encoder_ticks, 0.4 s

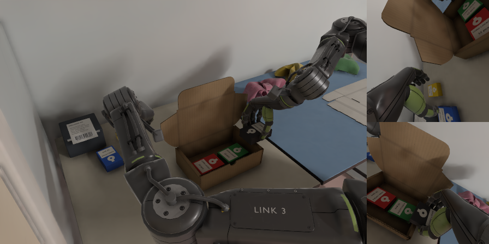R joints 95 34 -99 131 50 -89 122, 422 -63 90, 8 22 -97, 95 -30 1, 50, tips 15 10 124, 21 75 125, 4 75 125, -12 75 122, -29 74 109. L joints 82 37 -75 66 98 -54 -67, 668 190 112, 47 8 -88, -17 99 0, 69, tips 15 -4 125, 21 -88 126, 4 -89 125, -12 -89 122, -27 -88 110. Torso joints 286. Base. Camera 120 574 616, 55 -60 -59, -75 -66 -3
3124,2435,926,3537,2612,1037,3431,50,15,10,124,21,75,125,4,75,125,-12,75,122,-29,74,109,2980,2472,1196,2799,3163,1429,1282,69,15,-4,125,21,-88,126,4,-89,125,-12,-89,122,-27,-88,110,286,0,0,2048

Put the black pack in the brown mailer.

3129,2332,938,3439,2631,1043,3427,35,14,25,123,21,68,124,4,70,124,-13,73,122,-29,73,109,2982,2473,1197,2801,3163,1429,1284,70,15,-4,125,21,-88,126,4,-89,125,-12,-88,122,-28,-91,108,285,0,0,2048
